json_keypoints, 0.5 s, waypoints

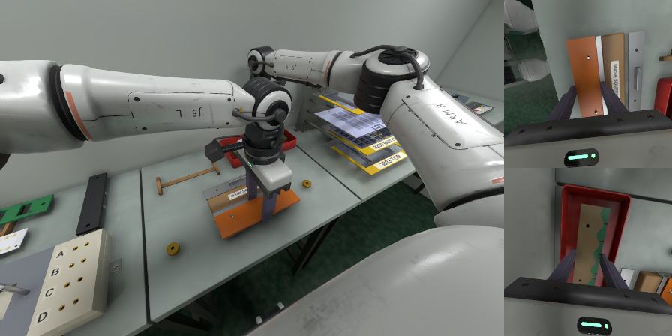R 610 -292 39, 0 0 -100, -100 -2 0, 59. L 351 -157 43, 0 0 -100, 100 5 0, 59. Base. Camera 144 -36 402, 65 -32 -69, -44 -90 0
{"right": {"points": [609.4, -291.3, 159.4, 649.4, -291.0, 39.5, 570.1, -292.4, 39.3]}, "left": {"points": [351.6, -157.2, 162.7, 391.0, -155.0, 42.6, 311.7, -158.7, 42.8]}, "base": [0.0, 0.0, 0.000]}

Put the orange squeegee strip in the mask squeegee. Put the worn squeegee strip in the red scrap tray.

{"right": {"points": [610.4, -291.9, 147.2, 646.7, -290.8, 27.0, 573.1, -292.8, 27.3]}, "left": {"points": [351.5, -157.2, 163.5, 388.1, -154.8, 43.5, 314.8, -158.9, 43.6]}}
